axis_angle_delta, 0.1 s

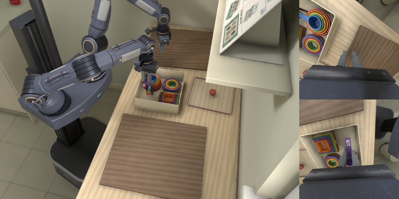R 395 205 153, 0 0 -100, -96 -27 0, 15. L 330 460 143, 0 0 -100, -71 70 0, 18. Base. Camera 962 -603 1143, -36 54 -76, 83 56 0

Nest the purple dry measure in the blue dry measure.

right position: -0.7 3.6 -0.2; rotation: 0.06 -0.11 0.99 3.0; gripper: 1.0
left position: -1.7 4.4 0.2; rotation: 0.08 -0.06 0.99 4.8
base: 0.0 0.0 0.0
